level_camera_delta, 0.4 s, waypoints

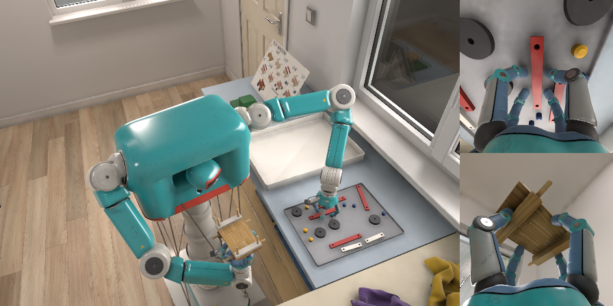R -33 900 591, 0 -100 1, 48 -1 -88, 93, tips 0 -53 123, 39 0 123, 0 53 123, -41 0 124. L 310 1187 895, 1 100 0, -90 0 43, 40, tips 0 26 123, 26 0 123, 0 -27 123, -27 0 123. Base. Camera 1203, -4 68 73, 100 6 0

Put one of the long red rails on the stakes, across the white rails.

R501500500500500500485t500541490i451503470m500445480r550503471 L500503501500500500490t500494500i495500500m500505500r505500500 B500500500
